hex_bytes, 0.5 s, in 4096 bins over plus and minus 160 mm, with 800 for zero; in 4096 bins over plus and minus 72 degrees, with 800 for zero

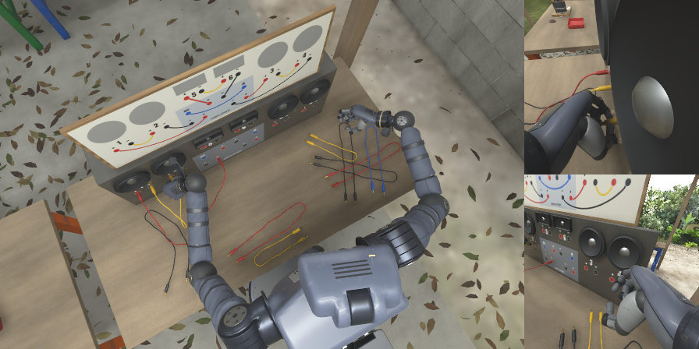R 306 1150 541, -57 81 -14, -62 -31 72, 11, tips 17 29 106, 18 65 108, 6 43 74, -10 40 66, -22 40 59. L -355 1239 350, -17 82 55, 81 -20 55, 0, tips 15 -38 105, 18 -59 108, 7 -45 62, -10 -43 56, -22 -42 51. Base. Camera 1355, 0 96 29, 100 0 0

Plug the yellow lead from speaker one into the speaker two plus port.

800800800800800800E2D8008008008008008008008008008008008008008008007A27F77D47DD7EC829DD27CC9FF93B79A60F9297F381988980382888880381D85D800800800
